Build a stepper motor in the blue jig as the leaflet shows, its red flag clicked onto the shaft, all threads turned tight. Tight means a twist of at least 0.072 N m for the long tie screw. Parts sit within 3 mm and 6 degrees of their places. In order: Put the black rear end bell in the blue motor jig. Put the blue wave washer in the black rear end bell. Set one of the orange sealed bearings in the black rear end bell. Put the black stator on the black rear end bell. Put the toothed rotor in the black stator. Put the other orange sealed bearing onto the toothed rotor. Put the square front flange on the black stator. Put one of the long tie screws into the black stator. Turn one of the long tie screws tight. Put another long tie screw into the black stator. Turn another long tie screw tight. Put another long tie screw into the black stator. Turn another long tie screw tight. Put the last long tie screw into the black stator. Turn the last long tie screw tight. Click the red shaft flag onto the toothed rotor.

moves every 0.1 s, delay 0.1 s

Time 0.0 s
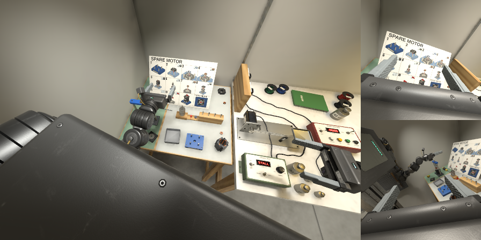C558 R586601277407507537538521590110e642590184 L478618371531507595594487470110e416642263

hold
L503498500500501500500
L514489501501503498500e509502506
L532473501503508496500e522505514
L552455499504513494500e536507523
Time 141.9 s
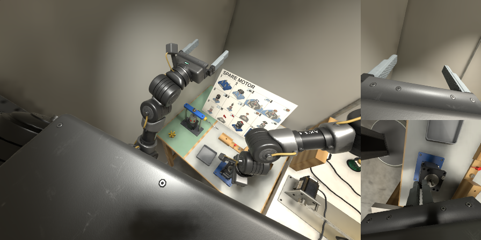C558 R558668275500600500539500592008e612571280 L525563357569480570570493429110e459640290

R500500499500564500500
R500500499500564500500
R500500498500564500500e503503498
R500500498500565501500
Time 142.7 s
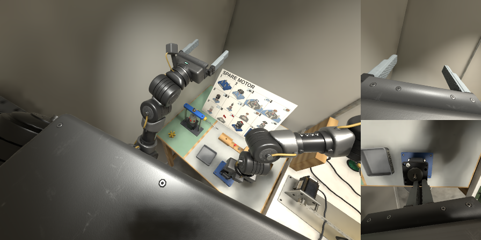C558 R558668275501600501576500435008e613575278 L525563357569480570570493429110e459640290

R498500499500565501500
R498500499500564501500e501502499
R498499499500564501500e497493504
R498499499500565501500e497491505
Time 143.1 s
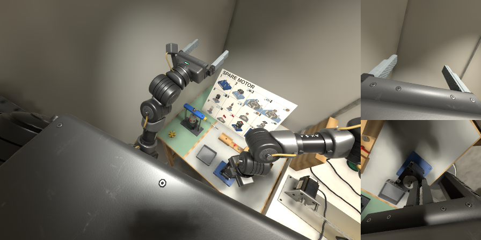C558 R558668275500600501508501400008e614576277 L525563357569480570570493429110e459640290

R498499500500564501500
R498499500500564501500
R499499500500564501500
R499499500500564501500e501502498
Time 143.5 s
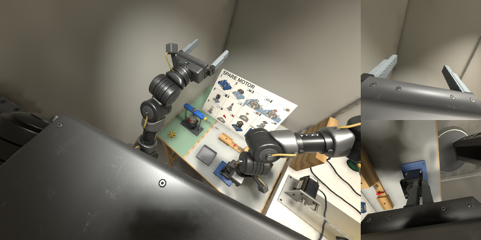C558 R558668275500600500421500439008e613575277 L525563357569480570570493429110e459640290

R499499501500560500510
R499499501500540500507
R500499501500517500500
hold
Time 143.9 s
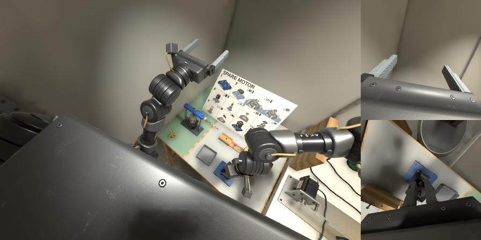C558 R558668275500600500400500492018e614576277 L525563357569480570570493429110e459640290

hold
hold
hold
R499500500
hold
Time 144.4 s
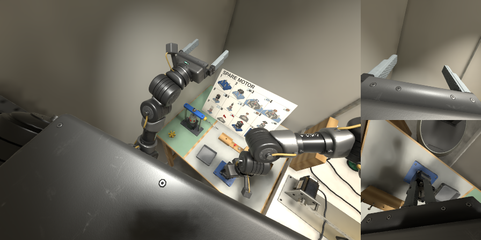C558 R558668275500600500400500492015e614576277 L525563357569480570570493429110e459640290

hold
hold
hold
R500500499500476500500
R500500499500451500500
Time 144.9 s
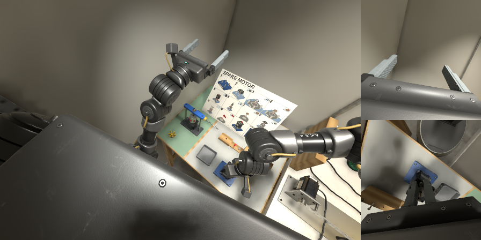C558 R558668275500600500402500483015e614576277 L525563357569480570570493429110e459640290

R500499499500436500500e499494503
R500499500500435500500
R500500500500435500500
R499500500500435500500
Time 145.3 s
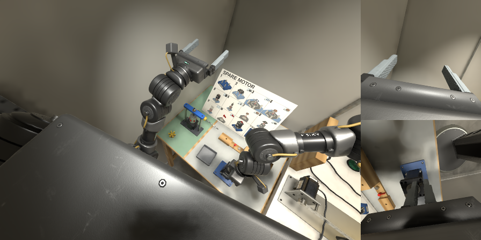C558 R558667275500600500442500419015e613574278 L525563357569480570570493429110e459640290

R500500500500435500500e498494503
R500500500500435500500
R500500500500435500500
R500500500500435500500
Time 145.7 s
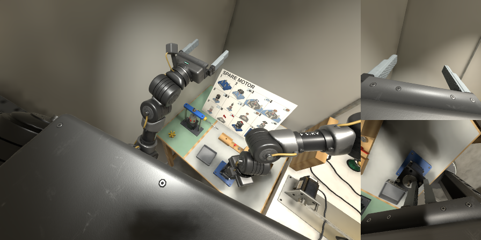C558 R558668275500600500538500407015e613572279 L525563357569480570570493429110e459640290

R501500500500435500500e497494503
R500500500500435500500
R500499500501435500500
R500499500501435500500
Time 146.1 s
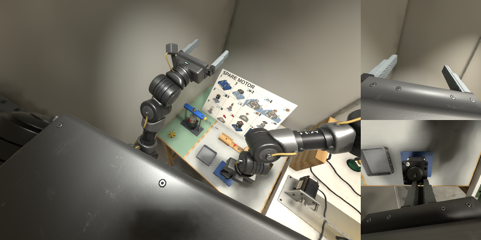C558 R558668275500600500596500471015e612571280 L525563357569480570570493429110e459640290

R500500499500435500500e497493504
R500500499500435500500
R500500500500435500500
R500500500500435500500
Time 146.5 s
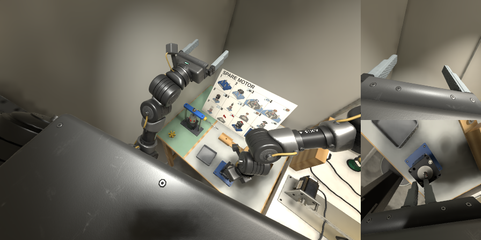C558 R558668275500600500582500557015e611568281 L525563357569480570570493429110e459640290

R500500500500436500500
R500500500500436500500e496493504
R500500500500435500500
R500500500500435500500
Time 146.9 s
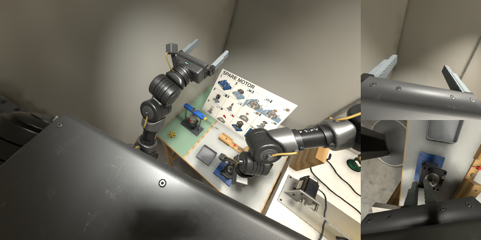C558 R558668275500600500507500600015e610566283 L525563357569480570570493429110e459640290

R499500500500434500500
R500499500500435500500
R500499500500435500500e495493504
R500500500500439500500
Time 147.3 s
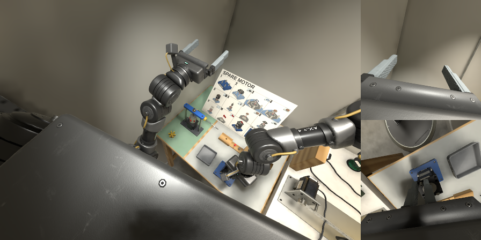C558 R558668275500600500426500568015e609565284 L525563357569480570570493429110e459640290

R500500500500460500500
R500500500500483500485
hold
hold
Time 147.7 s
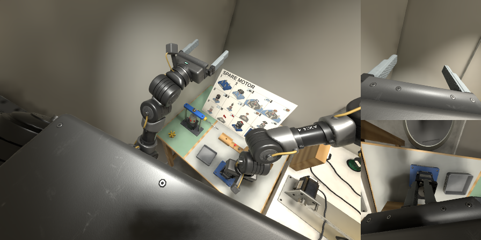C558 R558668275500600500407500537008e608564284 L525563357569480570570493429110e459640290

hold
hold
hold
R500500500500525500500
R500500500500550500500
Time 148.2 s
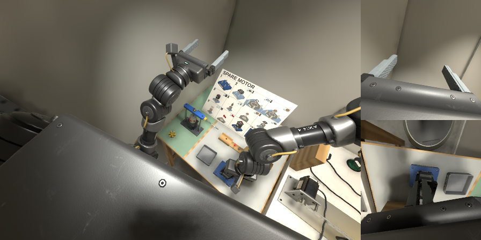C558 R558668275500600500408500539007e608564284 L525563357569480570570493429110e459640290

R500500500500564500500
R500500499500564500500e502504498
R500500499500565500500
R500500499500565500500
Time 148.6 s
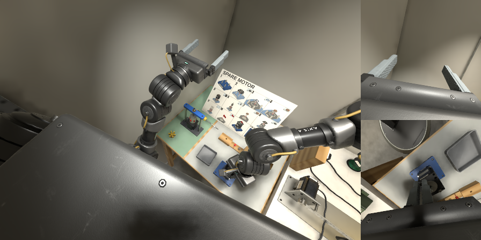C558 R558668275500600500470500595007e609566283 L525563357569480570570493429110e459640290

R500500499500565500500e502504498
R500500499500565500500
R500500499500564500500
R500500499500565500500
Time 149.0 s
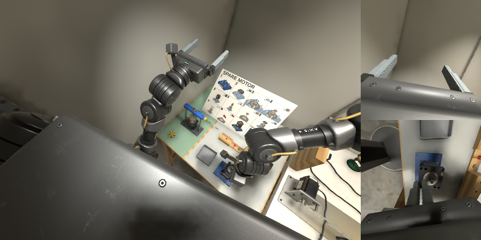C558 R558668275500600500555500584007e610567282 L525563357569480570570493429110e459640290

R500500499500565500500e501504498
R500500499500565500500
R500500499500565500500
R500500498500565500500
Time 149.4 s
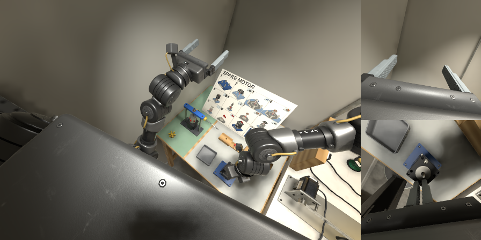C558 R558668275500600500600500509007e611569281 L525563357569480570570493429110e459640290

R500500498500565500500e501504498
R499500498500565500500
R499500499500564501500
R499500499500565501500e502504497
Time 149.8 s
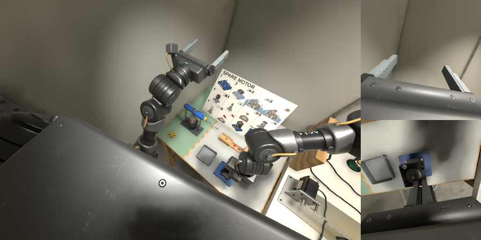C558 R558668275501600501570500428007e612571280 L525563357569480570570493429110e459640289

R499500499500565501500
R499500499500565500500
R499500499500564500500
R499500499500565501500e502503498
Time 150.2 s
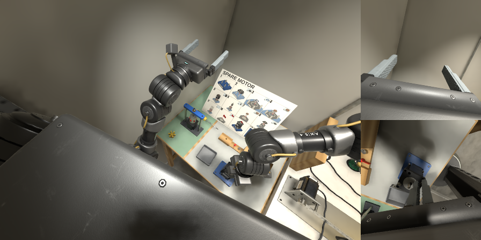C558 R558668275501600501487501401007e613573279 L525563357569480570570493429110e459640289

R499500499500565501500
R499500499500565501500
R499500499500565501500
R499499499500561501510
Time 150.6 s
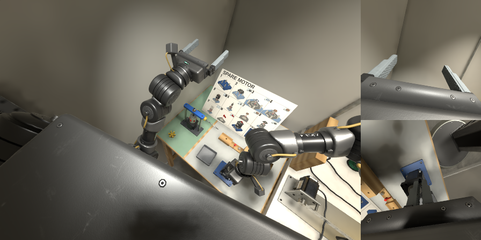C558 R558668275500600501415501447007e613575278 L525563357569480570570493429110e459640290

R499499500500540500507e500501500
R499499500499517500500
hold
hold
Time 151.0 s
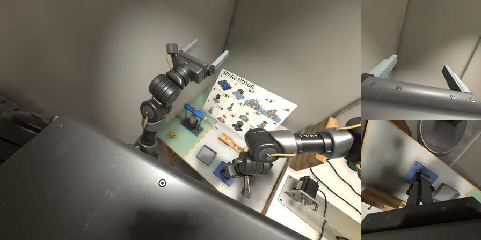C558 R558668275500600500400500492014e613576277 L525563357569480570570493429110e459640290

R500500500
hold
hold
R501500500500475500500
R500500500500450500500
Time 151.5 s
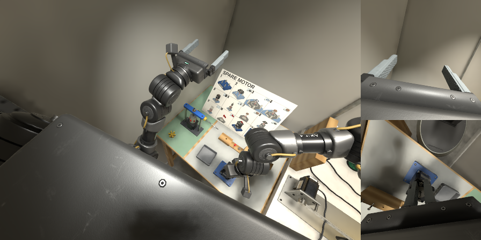C558 R558668275500600500402500482014e614576277 L525563357569480570570493429110e459640290

R500500500500436500500e500496502
R500500499500435500500
R501500499500435500500e498494503
R500500500500435500500
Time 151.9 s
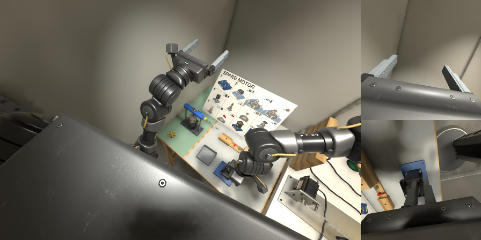C558 R558668275500600500452500412014e613574278 L525563357569480570570493429110e459640290

R500500500500435500500
R500500500500435500500e498494503
R500500500500435500500
R500500500500436500500
